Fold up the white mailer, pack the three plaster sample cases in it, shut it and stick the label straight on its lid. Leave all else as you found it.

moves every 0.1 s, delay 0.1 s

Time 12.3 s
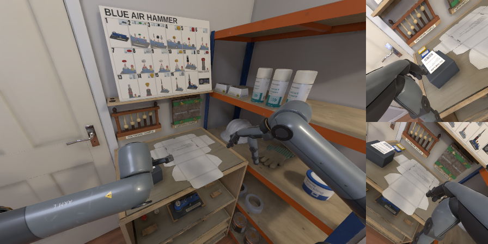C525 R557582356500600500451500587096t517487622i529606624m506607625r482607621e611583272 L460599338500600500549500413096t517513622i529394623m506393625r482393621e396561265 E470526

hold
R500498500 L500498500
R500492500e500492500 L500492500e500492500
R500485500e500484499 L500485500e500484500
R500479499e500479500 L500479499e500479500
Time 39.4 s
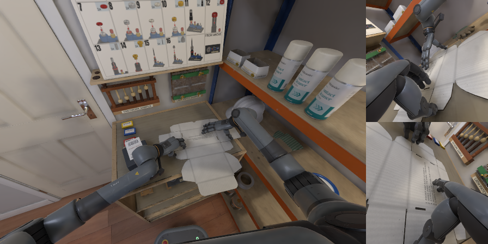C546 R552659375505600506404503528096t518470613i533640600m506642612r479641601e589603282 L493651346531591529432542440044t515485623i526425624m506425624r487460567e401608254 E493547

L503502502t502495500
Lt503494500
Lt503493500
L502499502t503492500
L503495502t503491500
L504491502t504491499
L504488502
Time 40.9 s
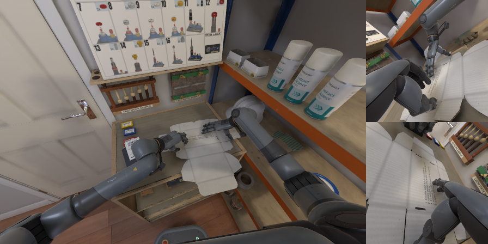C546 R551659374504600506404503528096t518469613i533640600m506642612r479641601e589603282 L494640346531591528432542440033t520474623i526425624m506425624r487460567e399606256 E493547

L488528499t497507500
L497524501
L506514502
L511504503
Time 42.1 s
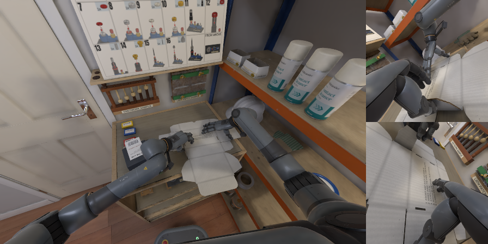C546 R552659375504600506404503528096t518469613i533640600m506642612r479641601e589603282 L504642349531591528432542440041t516483624i526425624m506425624r487460567e409611260 E493547

L523513508493500508500
L519517508493500508500t501497500
L514518506494500507500
L509516505495500505500
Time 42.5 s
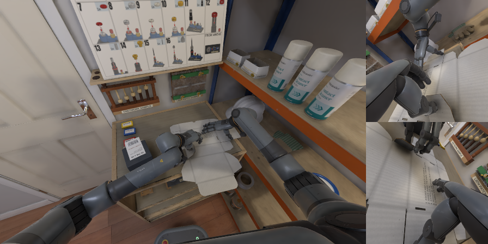C546 R552659375504600506404503528096t518469613i533640600m506642612r479641601e589603282 L514647351520596519428528436040t517482624i526425624m506425624r487460567e419611270 E493547

L505511503497500503500
L502503502
L499489501501500498500
L497475502503500497500t501500499
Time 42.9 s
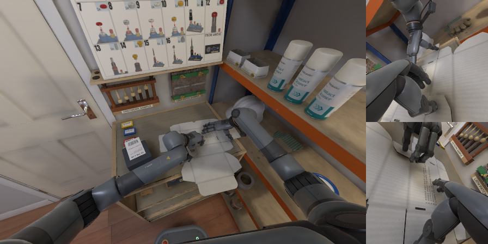C546 R552659374504600506404503528096t518469613i533640600m506642612r479641601e589603282 L516651352515598514427521435039t517480624i526425624m506425624r487460567e423610273 E493547

L489467504504500496500
L480465509504500494500t500501499
L468477523504500494500t499501500
L459492538504500495500
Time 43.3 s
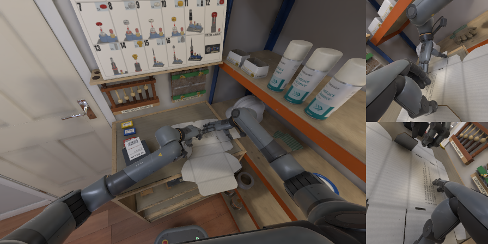C546 R551659375504600506404503528096t518469613i533640600m506642612r479641601e589603282 L511637353522596520429529436039t518480623i526425624m506425624r487460567e416608272 E493547

L455501546504500496500
L455505547504500496500
L458510547503500496500
L462515545503500497500
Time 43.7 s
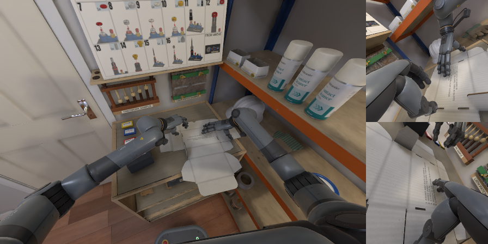C546 R552659374504600506404502528096t518469613i533640600m506642612r479641601e589603282 L493635371528592526431538439040t517481623i526425624m506425624r487460567e406599276 E493547

L473521538502499498500
L485525529
L494524517
L498520508
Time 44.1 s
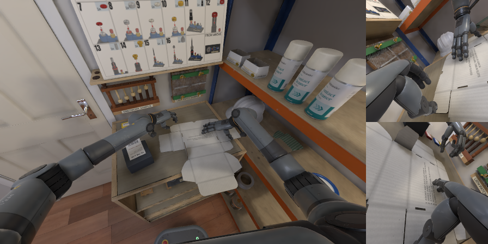C546 R552659374504600506404502528096t518469613i533640600m506642612r479641601e589603282 L481643387532590528432543440040t517481623i526425624m506425624r487460567e406591285 E493547

L501519503
L501517502
L501511501
hold
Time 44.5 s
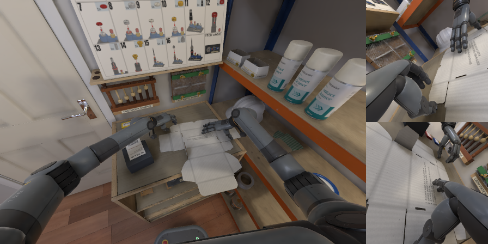C546 R552659375504600506404503528096t518469613i533640600m506642612r479641601e589603282 L480651389532591528432542440040t517481623i526425624m506425624r487460567e410592287 E493547

hold
L501502502
hold
L501501502t500502500
L502500502
L506500503t500502501
L510500504t500500501
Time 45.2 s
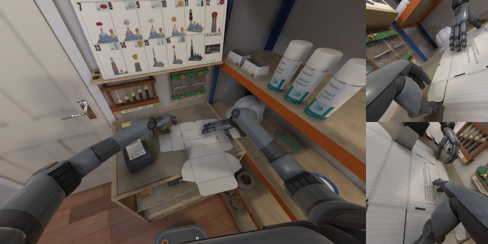C546 R552659375504600506404503528096t518469613i533640600m506642612r479641601e589603282 L480652389531591528432542440040t517482623i526425624m506425624r487460567e410592287 E493547

L510501504t500499500
L508501503
hold
L503502502
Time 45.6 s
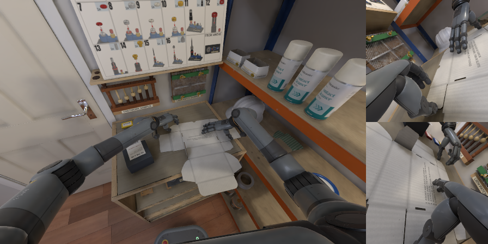C546 R552659375504600506404503528096t518469613i533640600m506642612r479641601e589603282 L483651390531591528432542440042t516484624i526425624m506425624r487460567e412592288 E493547

Lt502496500
hold
Lt503495500
L503498502e498497501
L503495502t503494499e496496501
L504491502e496497500
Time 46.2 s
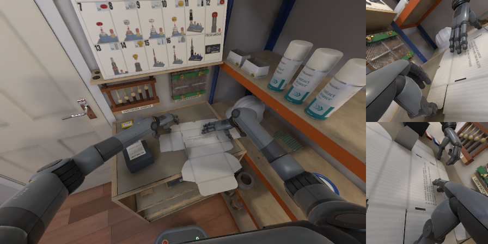C546 R552659375504600506404502528096t518469613i533640600m506641612r479641601e589603282 L483650390531591528432542440043t516484624i526425624m506425624r487460567e412592288 E493547

L505489502t503493499e497497500
L507487502
L509486502t503492500
L511486503
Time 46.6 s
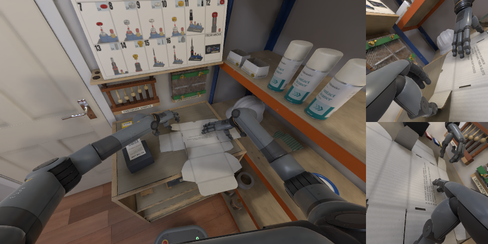C546 R552659375504600506404502529096t518469613i533640600m506641612r479641601e589603282 L484645390531591528432542440042t516484623i526425624m506425624r487460567e411590289 E493547

L511487503t503492500
L504491502
L493497500t503494499
L484511498t501500500
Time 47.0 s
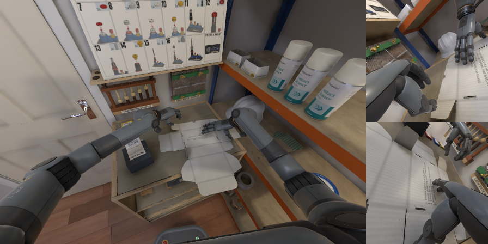C546 R551659375504600506404502528096t518469613i533640600m506641612r479641601e589603282 L486640390531591528432542440035t518477623i526425624m506425624r487460567e410589289 E493547

L482523498t498505500
L488527499
L498524501t498504500
L506515503
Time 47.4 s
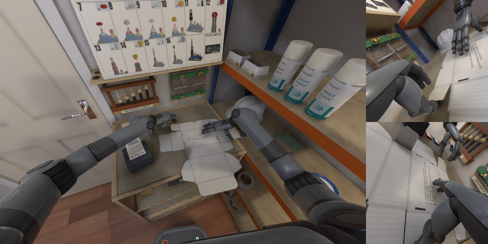C546 R552659375504600506404502528096t518469613i533640600m506641612r479641601e589603282 L480649389532591528432542440038t517480623i526425624m506425624r487460567e408590287 E493547

L510505504
L512494504
L512487504
L515484505
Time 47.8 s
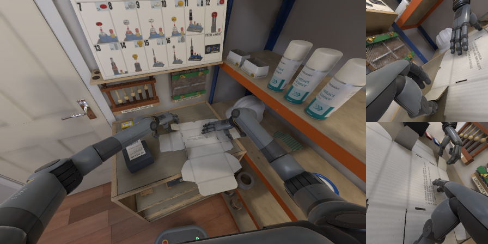C546 R552659374504600506404502528096t518469613i533640600m506641612r479641601e589603282 L484649390531591528432542440040t517482623i526425624m506425624r487460567e411591288 E493547

L521485506
L528488507
L532491509
L532498509497500504500
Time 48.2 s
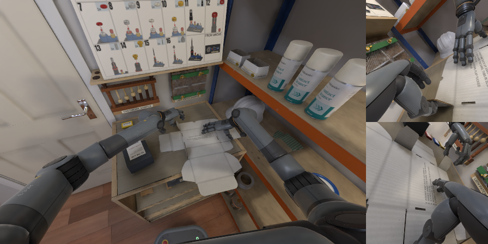C546 R552659375504600506404502529096t518469613i533640600m506641612r479641601e589603282 L493642392531591528432542440041t516482623i526425624m506425624r487460567e415591291 E493547

L528507509494500507500
L524514509492500508500
L520518509492500508500
L514518507494500508500t501498500
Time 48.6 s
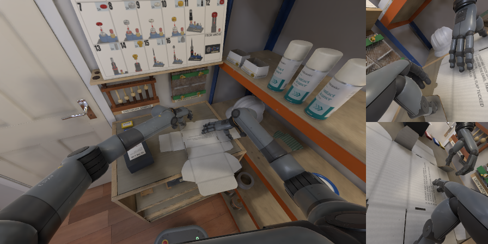C546 R552659375504600506404502529096t518469613i533640600m506641612r479641601e589603282 L505646395522596519429530437040t516482623i526425624m506425624r487460567e428588297 E493547

L508516505496499506500
L504510503498499503500
L502505502499500501500t501499501
hold
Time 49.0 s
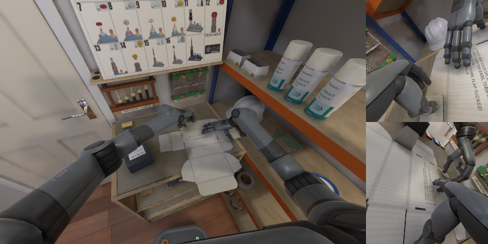C546 R551659375504600506404502528096t518469613i533640600m506641612r479641601e589603282 L507651396515598514427521435039t517481623i526425624m506425624r487460567e439586300 E493547

hold
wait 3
Lt500501499
L500503502
hold
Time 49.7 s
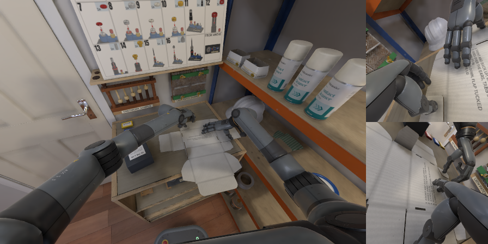C546 R552659375504600506404502528096t518469613i533640600m506641612r479641601e589603282 L507651396515598514427521435039t517481624i526425624m506425624r487460567e439586300 E493547

Lt499501500
hold
Lt499501500
L500501501t500498500i500502500m500502500
L497499499501504503500t500496500i500504500m500504500
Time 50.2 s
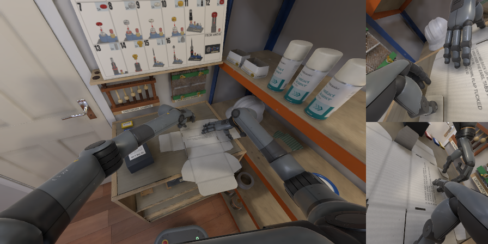C546 R552659375504600506404502528096t518469613i533640600m506641612r479641601e589603282 L507651396515598514427521435039t517481623i526425624m506425624r487460567e439586300 E493547

L493496497501508505500t500496500
L491494497501511506500t500496500i500504500m500504500
L489494496502513508500t500497500i500504500m500504500
L488496496502514509500t500497500i500504500m500504500
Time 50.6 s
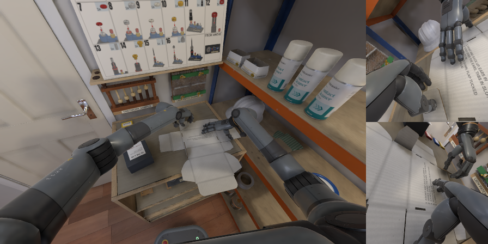C546 R552659375504600506404502528096t518469613i533640600m506641612r479641601e589603282 L504649394510598515418516445030t517477623i526430624m506430624r487460567e436584301 E493547

L486498496502514509500t500497500i500504500m500504500
L486500496502514508500t500496500i500504500m500504500e491491503
L485502497502514508500t500496500i500504500m500504500
L487504498502512508500t500496500i500504500m500504500
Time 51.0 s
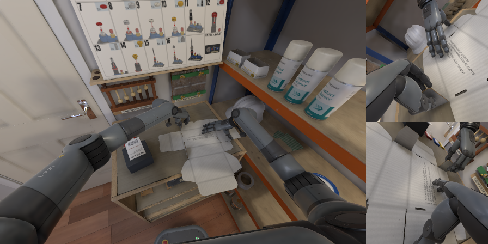C546 R552659375504600506404502528096t518469613i533640600m506641612r479641601e589603282 L497647392500598518407507465021t517473623i525435624m506435624r487460567e431581302 E493547

L490505498501509506500t500496500i500504500m500504500
L494504499500505503500t500496500i500504500m500504500
L498502501500502501500t500496500i500504500m500504500
Lt500496500i500504500m500504500
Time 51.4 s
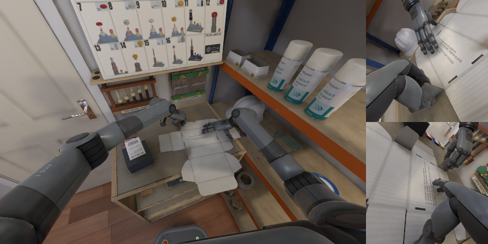C546 R552659374504600506404502528096t518469613i533640600m506641612r479641601e589603282 L492649390495598521403500476012t517468623i525440624m506440624r487460567e430579302 E493547

L501501502501500501500t500496500i500504500m500504500
L501500499507499503500t500496500i500504500m500504500
L501499494514499504500t500496500i500505500m500504500
L502499489520500504500t500496500i500505500m500505500
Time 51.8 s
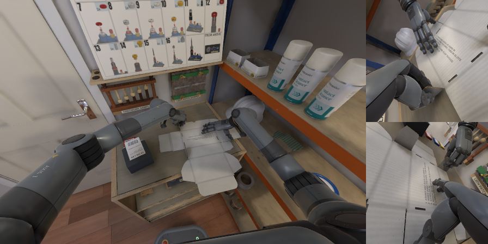C546 R551659374504600506404502528096t518469613i533640600m506641612r479641601e589603282 L492648390492596528403499476003t517464624i524444625m506444624r487460567e427580301 E493547

L504500486524501505500t500497499i500502499m500501499
L507501485525501505500t502484494i499507496m500506496r500500497
L507502485525501505500t504473488i499513494m500510494
L506503487524500505500t505470485i499515493m500513493r500500497
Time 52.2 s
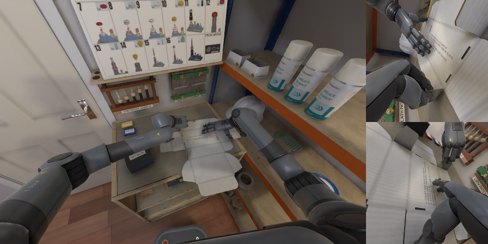C546 R552659374504600506404502528096t518469613i533640600m506641612r479641601e589603282 L493647385486579560403501476000t516461623i524446624m506446624r487460566e416589292 E493547

L505503488523500504500r500500497
R503512499 L505504489522500504500i499516493m500514492r500500497
L505505490521500505500r500500497
L505506491518500504500r500500497
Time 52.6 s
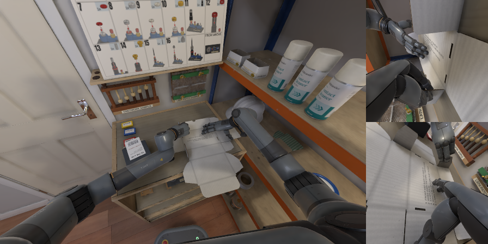C546 R552659374504600506404502526096t517469613i533640600m506641612r479641601e589603282 L495647380482554583403503477000t516460623i524446624m506446624r487460562e419607275 E493547

L504506493515500503500
L502506495509500503500r500499497
hold
hold
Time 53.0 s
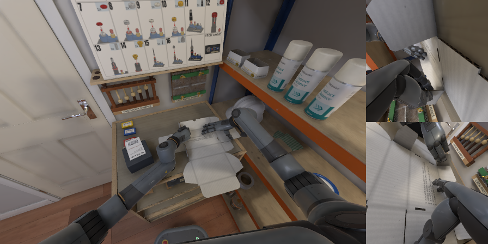C546 R551659374504600506404502526096t517469613i533640600m506641612r479641601e589603282 L495648378481537591402503478000t516460623i524447624m506446624r487459559e430618260 E493547

Lr500499499
L501501502
hold
hold
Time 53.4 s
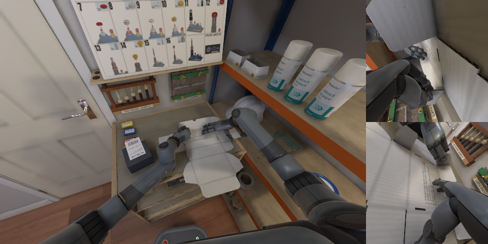C546 R551659374504600506404502526096t517469613i533640600m506641612r479641601e589603282 L495648378481537591402503478000t516460623i524447624m506446624r487458557e430618260 E493547

L501502501500500500500
Rt502508505i499494506m500490506r501492507 Lt506475489i499514494m500514493r500499499
Rt500525511i495452525m500459513r506441519 Lt503488496i499507498m500506497
Rt500530511i494448524m500454513r508406493 Lt499500500i500499500m500499500r500501500
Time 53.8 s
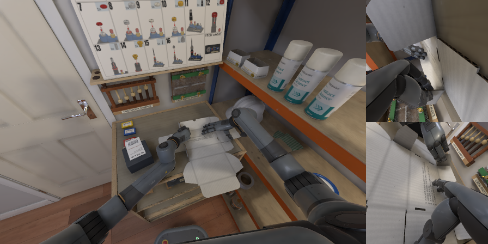C546 R551659374504600506404502526096t517469613i532636604m506641612r479636606e589603282 L495648378481537591402503478000t516460623i524447624m506446624r486457557e430618260 E493547

Rr507416454 Lt500501500r500501501
Rt501520506i497472506m500472505 Lt500501499i500498499m500498499
Rt501517504i498477504 Lt500501499i500498499m500498499
Ri498478503m500482503 Lt500503500i500496500m500496500
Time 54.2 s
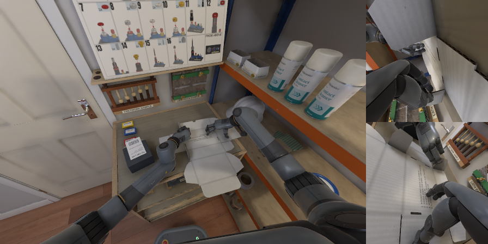C546 R551657375500600507404498528096t515486621i529604622m506610622r487541570e590603283 L495648378481537591402503478001t516462623i524445624m506444624r487458557e431619260 E493547

Rt502518502m500483502 Lt500510501i501490501m500491501r500501504
Rt502521503 Lt501515501i501486501m500486501r500502506
Rt502520503i498481502m500484502 Lt501516500i501485500m500485500r500502506
Rt502520503i498481502m500485502 Lt501511500r500500505
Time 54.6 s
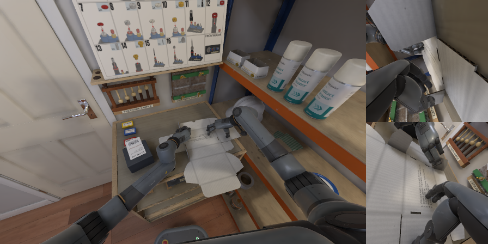C546 R551656376502600507404499529093t515491621i528599623m506601623r487540567e590603283 L495648378481537591402503478024t516473623i525433625m506433625r487460562e431619260 E493547

Rm500486501 Li501494500
Rt502517502i498483501m500486501 Lr500500502
Rm500487501
Ri498484501m500487501 Lr500500501
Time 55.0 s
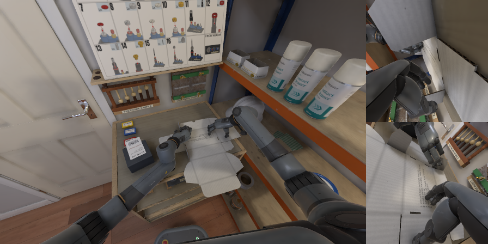C546 R551656376502600507404500529081t515497623i528595624m506593624r487540567e590603283 L495648378481537591402503478040t517481623i526425625m506425624r487460566e431619260 E493547

Rt502514501i498484501
Rt501514501i498484501m500488501
Rt501514500m500488500
Rt501513501i499485501m500489500
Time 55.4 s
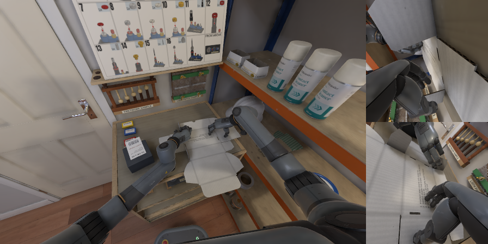C546 R551656376502600507404500529070t516502623i528592624m506586625r487540567e590603283 L495648378481537591402503478040t517482623i526425625m506425624r487460567e431619260 E493547

Rt501513501m500495500
Rt501513501m500495500
Ri499486500
Rt502510500
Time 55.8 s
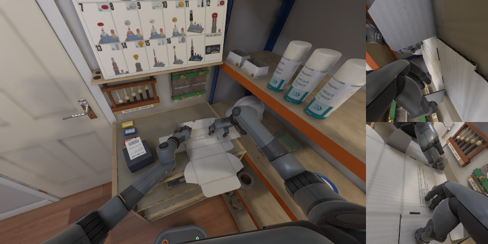C546 R551655376503600506404501529059t515509624i528592624m506577625r487540567e590603283 L495648378481537591402503478040t517482623i526425625m506425624r487460567e431619260 E493547

Ri499491501
Ri499492501m500495499r500500499
Rt503520497i499485501m500489497r500500497
Rt504532493i498478500m500485495
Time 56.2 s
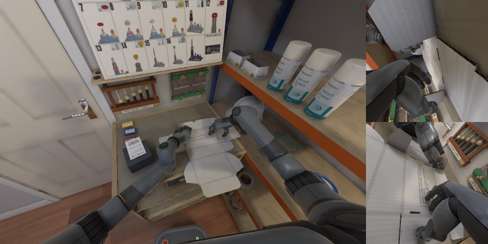C546 R551655376503600506404501529054t515513623i528594624m506573624r487540566e590603284 L495648378481537591402503478040t517482623i526425625m506425624r487460567e431619260 E493547

Rt504532492i498475499r500500497
Rt505530492i498473499r500500497
R506526497t500484504i499485501m500514504r500500499
R508525496i498481501m500515505r500500504
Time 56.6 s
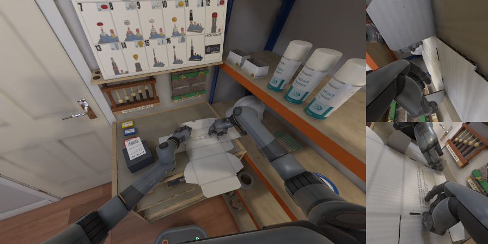C546 R550656375499600506404497529015t519544616i528590623m506560620r487541562e590603283 L495648378481537591402503478040t517482623i526425625m506425624r487460567e431619260 E493547

Ri498479501 L504496497
Rt498480504i498476500 L506489488
R506520495t498478503i498475499r500500501 L511484482497499499500
R502513493t498477503i498474498 L516482480494498498500
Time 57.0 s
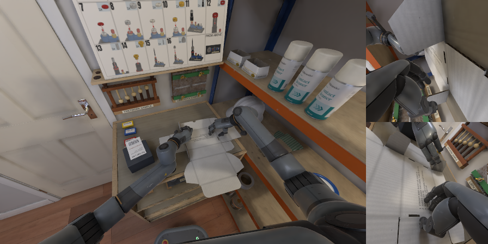C546 R550656376499600507404497529034t518530621i527585625m506575625r487540567e590603283 L496644373481537591403503478040t517482623i526425625m506425624r487460567e428618259 E493547

R495505494t499481502i498478497 L528481478488497496500
R487496498498500496500t500488501i499486497 L538482475483497494500
R476485508498505497500t501493501i500501500 L541493472486498494500
R467475517498512498500t501505500i501512502 L539506471493499495500
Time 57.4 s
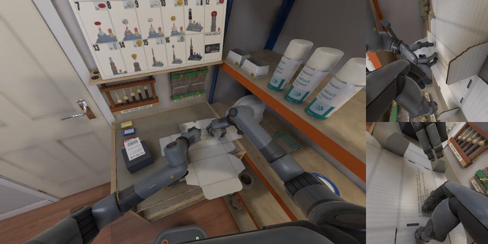C546 R544654373504600503405503530043t516508624i525560622m506575625r487540567e588603280 L508636361481555582404506473040t517482623i526425625m506425624r487460567e424616261 E493547

R464475523498517498500t501510499i501514502 L535516473498500496500
R466478528497522498500t501510499i501510501 L532523476502501498500
R469482531496525498500 L526526483503502499500
R471483532496525498500 L518527491502501499500
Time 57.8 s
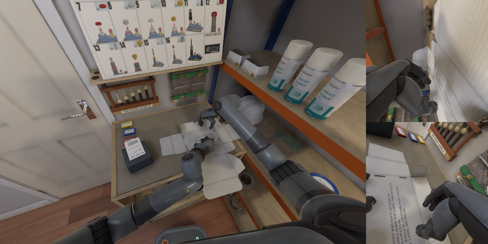C546 R530643384507600497417507556042t517517623i526574624m506575625r487540567e581602290 L524644350483557580404510473040t517482623i526425625m506425624r487460567e435620256 E493547

R472485531496525497500 L509526496501501499500
R472488528495525497500 L503525499
R474497523493524496500 L501517501
R477506519491523495500 L500508501
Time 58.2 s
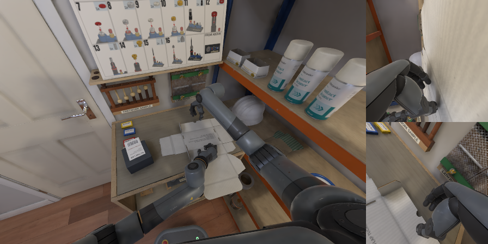C546 R518637397508599487444515582041t517518623i526575624m506575625r487540567e566597302 L528654348485556582404511475040t517482623i526426624m506425624r487460567e441621252 E493547

R481514514491520495500
R485517510491517496500
R492513506494511497500
R497506503
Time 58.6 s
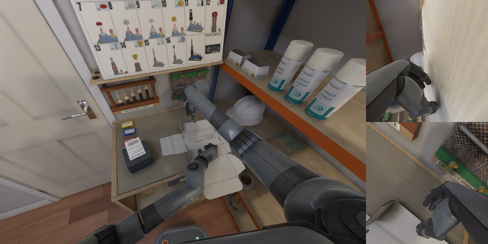C546 R510642402509595471471530591041t517518623i526575624m506575625r487540567e550588311 L528654349486555582404512475039t517482623i526426624m506425624r487460567e442622251 E493547

Li500497500
Li500497501
hold
hold
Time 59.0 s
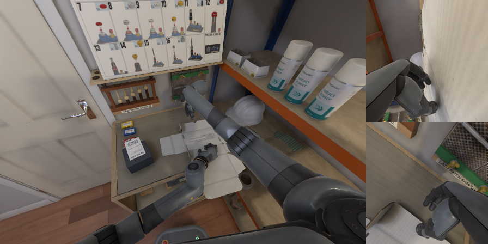C546 R510643402509595471472531591041t517518623i526575624m506575625r487540567e547586312 L528654349486555582404513475039t517482623i526427624m506425624r487460567e442622252 E493547

Li500496501
R501502502
hold
Li500495500
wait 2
Li500495501
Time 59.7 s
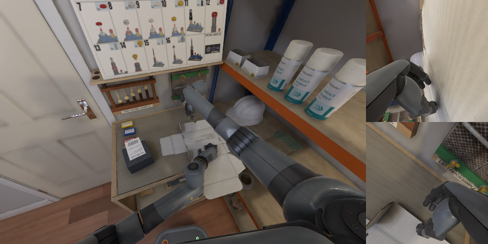C546 R510643402509595471472531591041t517518623i526575624m506575625r487540567e547586312 L528654349486555582404513475039t517481623i526426624m506425624r487460567e442622252 E493547

L499508500
L499509500i500495501
hold
Li501494501
hold
hold
L499510501
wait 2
L504498498498499502500
